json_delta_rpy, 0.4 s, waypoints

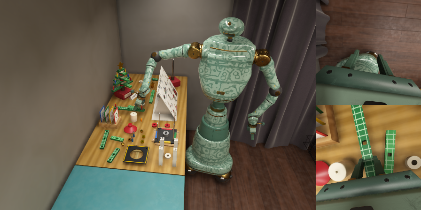R 260 -673 837, 7 -42 -90, -99 -14 -1, 28. L 26 338 581, -4 19 -98, 100 2 -4, 54. Base. Camera 1725 -37 1954, -79 -23 -56, -28 96 0

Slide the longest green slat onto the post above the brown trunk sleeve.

{"right": {"position": {"x": 4.1, "y": 2.2, "z": 145.1}, "rotation": {"roll": 0.4, "pitch": 0.0, "yaw": 1.3}, "grip": 0.00}, "left": {"position": {"x": 0.1, "y": 0.2, "z": -0.1}}, "base": {"forward": -0.2, "left": 0.0, "turn_left": 0.0}}
